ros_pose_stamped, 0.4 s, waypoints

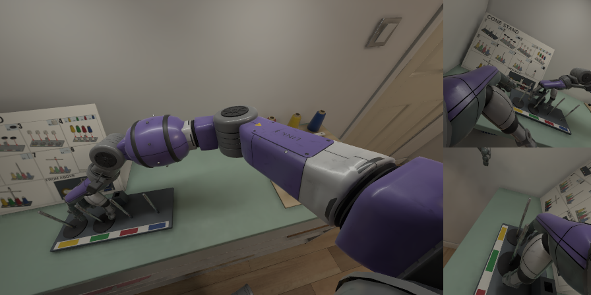R 467 196 58, -29 15 -94, 44 90 0, 43, tips 14 7 125, 15 86 126, 6 43 67, -10 41 59. L 336 395 176, 6 -86 -50, -100 -7 0, 96, tips 15 12 123, 21 -106 124, 4 -106 125, -13 -107 122. Base. Head -29 46. Camera 165 -39 490, 61 -34 -72, -48 -87 0
right_pose: {position: {x: 0.4667, y: 0.1960, z: 0.0582}, orientation: {x: -0.220, y: -0.961, z: -0.039, w: 0.162}}
right_gripper: {position: 0.0429}
right_thumb: {thumb_x: 0.0145, thumb_y: 0.0069, thumb_z: 0.1247}
right_index: {index_x: 0.0147, index_y: 0.0863, index_z: 0.1255}
right_middle: {middle_x: 0.0065, middle_y: 0.0431, middle_z: 0.0672}
right_ring: {ring_x: -0.0099, ring_y: 0.0413, ring_z: 0.0593}
left_pose: {position: {x: 0.3365, y: 0.3947, z: 0.1756}, orientation: {x: 0.634, y: -0.590, z: 0.367, w: 0.341}}
left_gripper: {position: 0.0960}
left_thumb: {thumb_x: 0.0150, thumb_y: 0.0120, thumb_z: 0.1231}
left_index: {index_x: 0.0211, index_y: -0.1057, index_z: 0.1242}
left_middle: {middle_x: 0.0040, middle_y: -0.1062, middle_z: 0.1253}
left_ring: {ring_x: -0.0125, ring_y: -0.1069, ring_z: 0.1216}
base: {forward: 0.0000, left: 0.0000, turn_left: 0.000}
head: {pan: -0.506, tilt: 0.800}

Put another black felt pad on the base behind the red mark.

right_pose: {position: {x: 0.4624, y: 0.1824, z: 0.1942}, orientation: {x: -0.226, y: -0.960, z: -0.042, w: 0.162}}
right_gripper: {position: 0.0447}
right_thumb: {thumb_x: 0.0146, thumb_y: 0.0060, thumb_z: 0.1246}
right_index: {index_x: 0.0146, index_y: 0.0879, index_z: 0.1255}
right_middle: {middle_x: 0.0065, middle_y: 0.0439, middle_z: 0.0735}
right_ring: {ring_x: -0.0099, ring_y: 0.0400, ring_z: 0.0657}
left_pose: {position: {x: 0.3364, y: 0.3947, z: 0.1756}, orientation: {x: 0.634, y: -0.590, z: 0.367, w: 0.341}}
base: {forward: -0.0002, left: -0.0001, turn_left: 0.000}
head: {pan: -0.503, tilt: 0.799}
